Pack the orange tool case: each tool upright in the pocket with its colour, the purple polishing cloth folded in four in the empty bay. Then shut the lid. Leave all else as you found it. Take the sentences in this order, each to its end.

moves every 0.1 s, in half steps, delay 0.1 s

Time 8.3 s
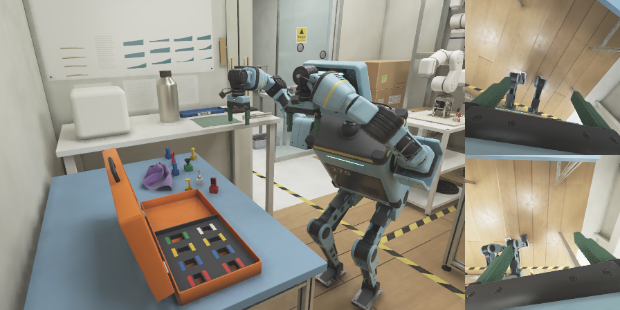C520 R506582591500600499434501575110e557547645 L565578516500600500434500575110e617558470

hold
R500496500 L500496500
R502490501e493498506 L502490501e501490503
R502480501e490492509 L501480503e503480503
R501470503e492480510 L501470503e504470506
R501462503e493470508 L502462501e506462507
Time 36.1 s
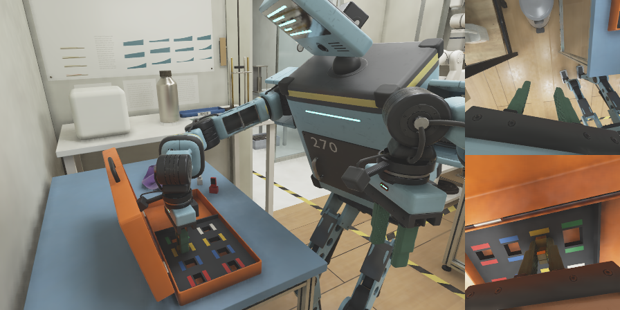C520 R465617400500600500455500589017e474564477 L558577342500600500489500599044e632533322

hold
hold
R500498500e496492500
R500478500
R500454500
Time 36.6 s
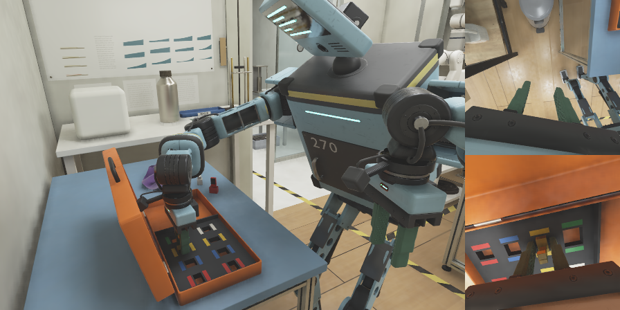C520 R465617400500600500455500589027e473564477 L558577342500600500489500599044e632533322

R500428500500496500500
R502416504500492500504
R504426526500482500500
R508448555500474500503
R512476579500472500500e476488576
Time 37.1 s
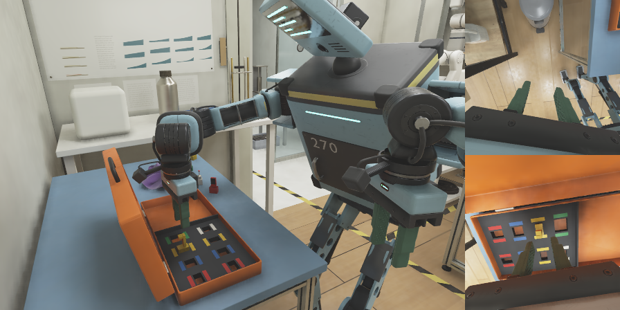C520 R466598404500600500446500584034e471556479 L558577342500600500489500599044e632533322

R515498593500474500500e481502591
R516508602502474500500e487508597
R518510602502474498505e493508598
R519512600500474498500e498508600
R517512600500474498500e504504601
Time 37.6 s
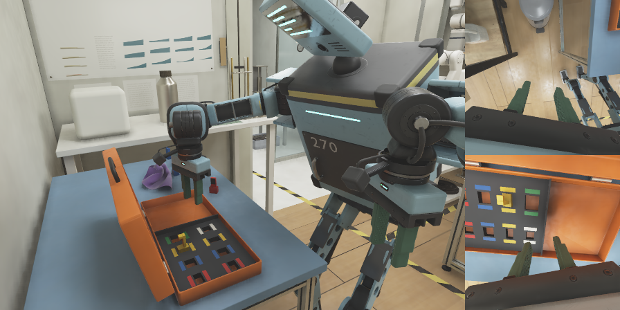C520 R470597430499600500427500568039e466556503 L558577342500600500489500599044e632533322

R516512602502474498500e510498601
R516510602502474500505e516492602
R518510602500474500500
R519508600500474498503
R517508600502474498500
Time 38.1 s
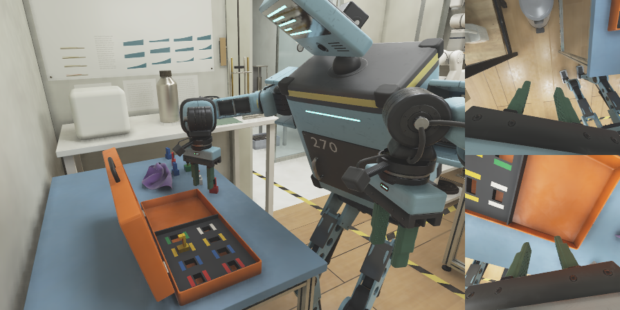C520 R474600457499600499413500548047e470555531 L558577342500600500489500599044e632533322

R517510600502474500500
R517510596500476500500
R515506589500478498503
R511504571500482498500
R508504551502486500500
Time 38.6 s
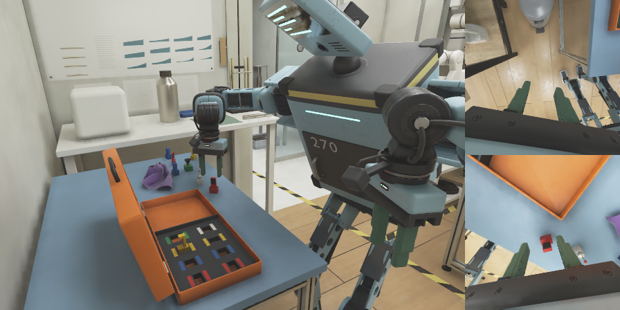C520 R479602482500600499404500528050e483548558 L558577342500600500489500599044e632533322

R504504524502492500500
R501502508
R500500500
hold
R500504500
R498522500500502500500
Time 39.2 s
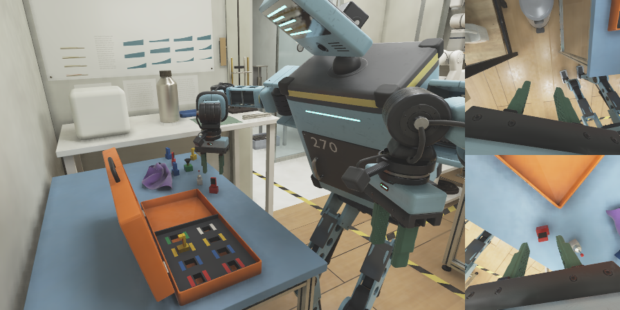C520 R480603487500600500403500523050e488545564 L558577342500600500489500599044e632533322

R498542498500504500500
R498556498
R500558500
R500548502
R500532500
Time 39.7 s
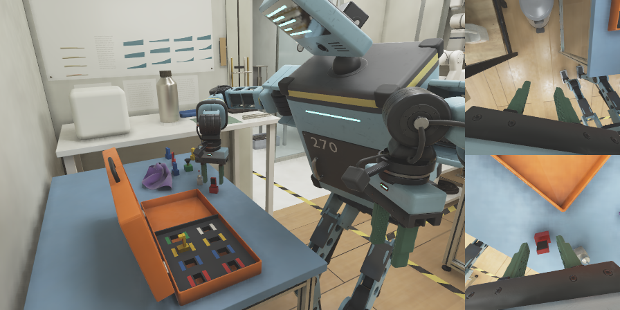C520 R479614487500600500403500524050e488548563 L558577342500600500489500599044e632533322

R500516500
hold
hold
R502500500500500500471
hold
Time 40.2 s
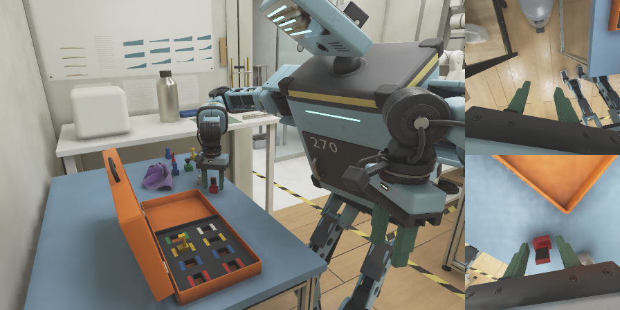C520 R479619487500600500403500525050e487549562 L558577342500600500489500599044e632533322

R500500500
hold
hold
hold
R500496500
R500476500500502500500
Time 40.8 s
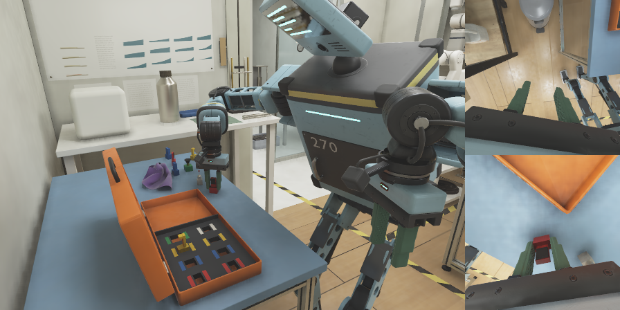C520 R479619487500600500403500525029e487549562 L558577342500600500489500599044e632533322

R500452498500506500500
R498426496500512500500
R499412490500518500500
R499422462500522498500
R499444430500524498500e445514432
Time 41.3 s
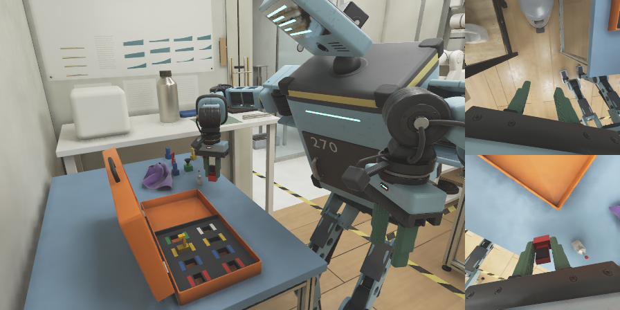C520 R479604486499600500406499533029e487546563 L558577342500600500489500599044e632533322

R497472406500524500500
R498490396500522500500
R500498394500520500500
R498500394500520502500
R498500396500520500500
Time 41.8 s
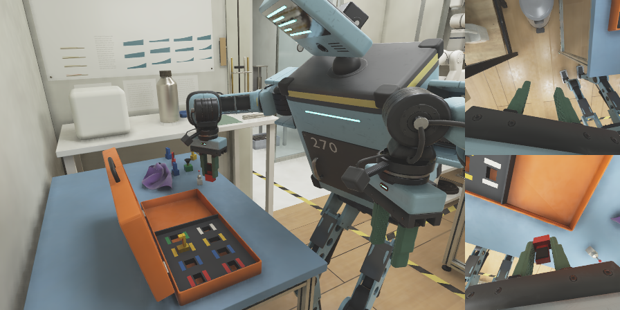C520 R479596462500600500415500552029e472553538 L558577342500600500489500599044e632533322

R498500396498520500500e476506394
R498500394498520502500
R500500396500518502500
R500500396500518500500
R498500394498520500500
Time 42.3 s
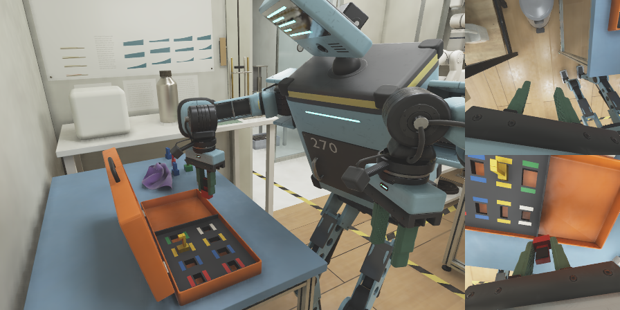C520 R478596433500600501426500567029e466556508 L558577342500600500489500599044e632533322

R498498394498520502500
R498498396498520502500
R498500396498520500500
R498500396498520500500
R498500396498520502500e537478403
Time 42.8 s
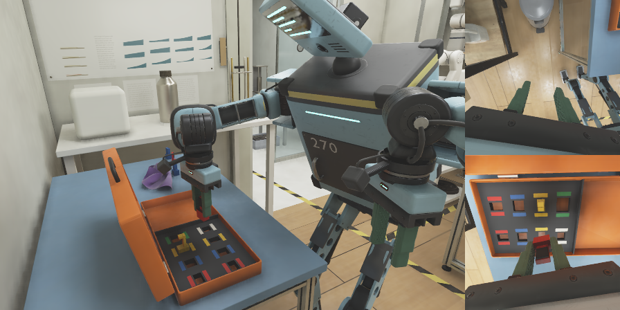C520 R478595405501600500440500580029e470555480 L558577342500600500489500599044e632533322

R496502395500518502500e547478403
R496514399498518502500e555488406
R499532412498516502500e558498418
R498552444498510502500
R498568480
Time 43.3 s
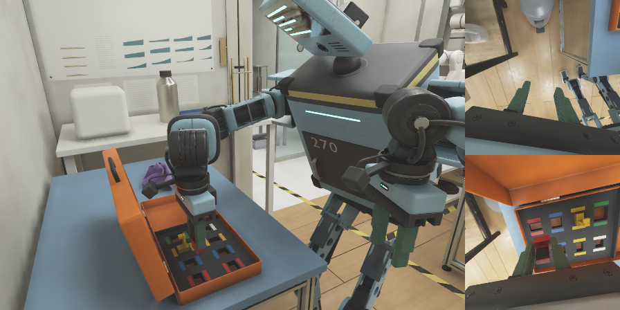C520 R478599378500600501454500589029e484552454 L558577342500600500489500599044e632533322

R496564498
R498548502
R500526500
hold
hold
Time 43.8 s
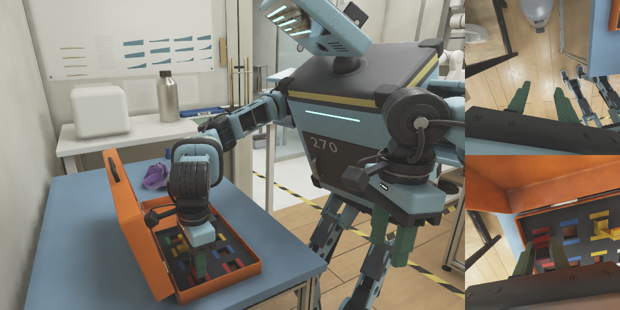C520 R478612375500600500456500590029e487558452 L558577342500600500489500599044e632533322

hold
R500502502
R500504502
R500504502
R500504502
R500506502
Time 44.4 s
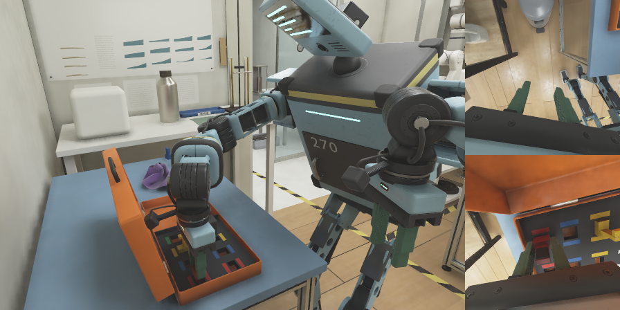C520 R478613375500600500456500590029e487558452 L558577342500600500489500599044e632533322

R502508500
R502508500
R500508500
R498510500
R500510500
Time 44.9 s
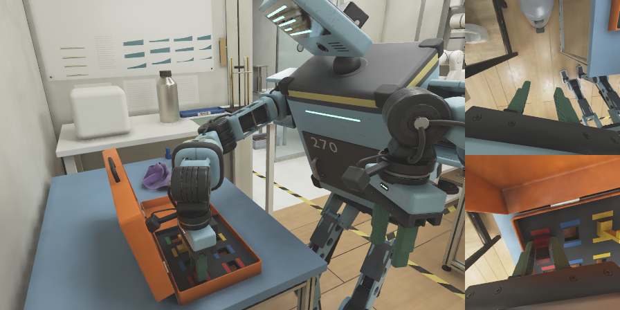C520 R478615376500600500456500590029e487560452 L558577342500600500489500599044e632533322

R500510500
R500508500
R500506500
hold
hold
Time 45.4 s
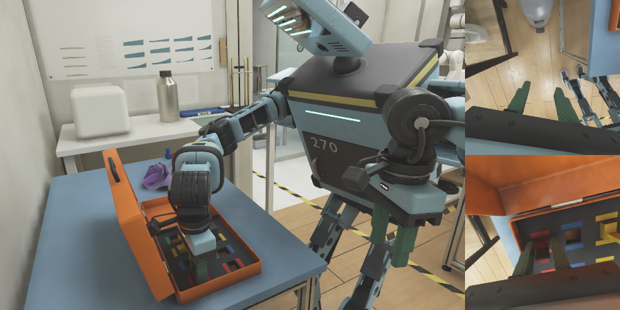C520 R478617375500600500456500590029e488561452 L558577342500600500489500599044e632533322

R500502500500500500510
hold
hold
hold
R500486500
R500464500
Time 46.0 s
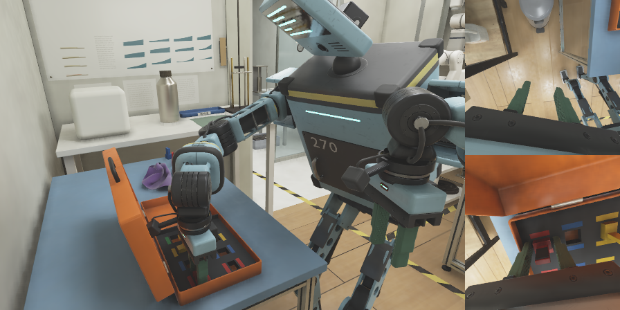C520 R478617375500600500456500590039e488561452 L558577342500600500489500599044e632533322

R498436500
R500412500500502500500e488452499
R498414520500506500500e474456520
R494438558500508500500
R489470587500508498500
